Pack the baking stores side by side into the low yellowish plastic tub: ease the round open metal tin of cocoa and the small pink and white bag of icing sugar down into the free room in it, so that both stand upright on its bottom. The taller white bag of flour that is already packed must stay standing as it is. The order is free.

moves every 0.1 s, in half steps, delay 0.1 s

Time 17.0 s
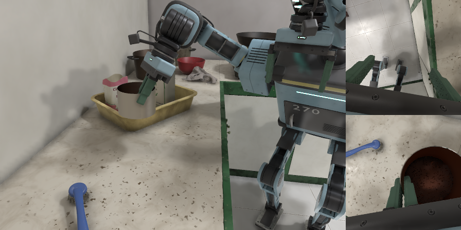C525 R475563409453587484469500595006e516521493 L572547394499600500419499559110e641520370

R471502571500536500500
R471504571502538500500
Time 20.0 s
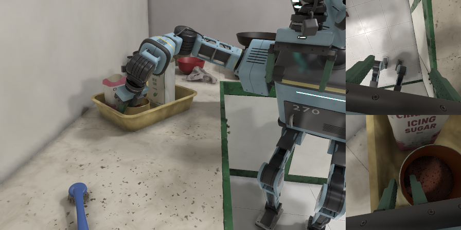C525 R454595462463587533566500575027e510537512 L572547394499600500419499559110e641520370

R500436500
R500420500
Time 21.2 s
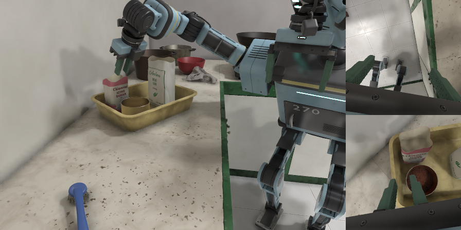C525 R454558462463587533566500575027e516523508 L572547394499600500419499559110e641520370

hold
hold
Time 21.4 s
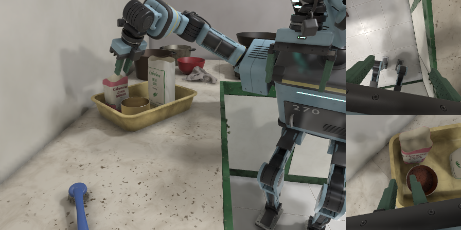C525 R454558462463587533566500575027e516523508 L572547394499600500419499559110e641520370

hold
hold
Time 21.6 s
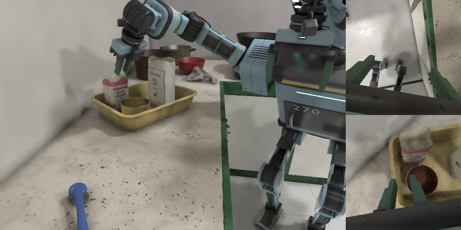C525 R454558462463587533566500575027e516523508 L572547394499600500419499559110e641520370

hold
hold
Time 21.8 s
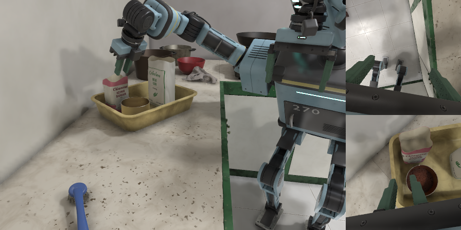C525 R454558462463587533566500575027e516523508 L572547394499600500419499559110e641520370

done
